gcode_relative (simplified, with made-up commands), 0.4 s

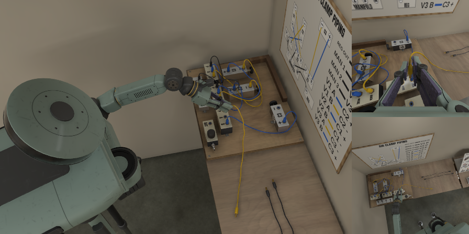R 712 127 178, 65 -48 -59, -57 -82 4, 11. Base. Camera 244 -646 1326, 19 58 -80, 88 -45 -12

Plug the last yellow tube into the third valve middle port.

G91 G1 X14.0 Y14.5 Z-34.8 A-2.0 B-2.4 C4.2 S0.0
